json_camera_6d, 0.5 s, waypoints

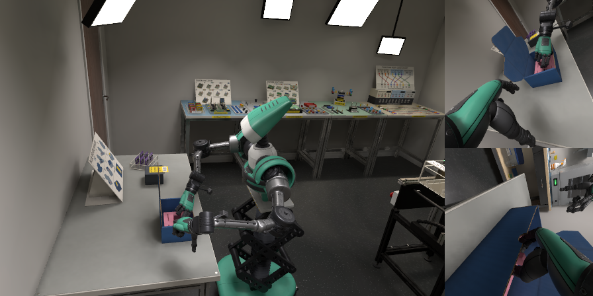R -217 345 1550, -64 74 22, 22 45 -87, 30, tips 15 24 124, 24 70 125, 6 69 125, -10 39 63, -21 39 58. L -145 356 1233, -19 83 53, 62 52 -59, 96, tips 15 12 123, 23 -106 124, 6 -106 125, -10 -40 66, -21 -39 60. Base. Camera 1845, 7 -92 -40
{"right": {"position": [-0.217, 0.345, 1.550], "rotation": [0.738, 0.502, 0.451, 0.224, 0.448, -0.866], "gripper": 0.030, "thumb": [0.015, 0.024, 0.124], "index": [0.024, 0.070, 0.125], "middle": [0.006, 0.069, 0.125], "ring": [-0.010, 0.039, 0.063], "little": [-0.021, 0.039, 0.058]}, "left": {"position": [-0.145, 0.356, 1.233], "rotation": [0.760, -0.218, 0.612, 0.621, 0.520, -0.586], "gripper": 0.096, "thumb": [0.015, 0.012, 0.123], "index": [0.023, -0.106, 0.124], "middle": [0.006, -0.106, 0.125], "ring": [-0.010, -0.040, 0.066], "little": [-0.021, -0.039, 0.060]}, "base": [0.000, 0.000, 0.000]}

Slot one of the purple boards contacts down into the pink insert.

{"right": {"position": [-0.208, 0.266, 1.553], "rotation": [0.738, 0.502, 0.451, 0.224, 0.448, -0.866], "gripper": 0.020, "thumb": [0.015, 0.031, 0.124], "index": [0.024, 0.064, 0.125], "middle": [0.006, 0.062, 0.126], "ring": [-0.010, 0.040, 0.066], "little": [-0.021, 0.039, 0.059]}, "left": {"position": [-0.145, 0.356, 1.233], "rotation": [0.760, -0.218, 0.612, 0.621, 0.520, -0.586], "gripper": 0.096, "thumb": [0.015, 0.012, 0.123], "index": [0.023, -0.106, 0.124], "middle": [0.006, -0.107, 0.125], "ring": [-0.010, -0.040, 0.066], "little": [-0.021, -0.039, 0.060]}, "base": [0.000, 0.000, 0.000]}
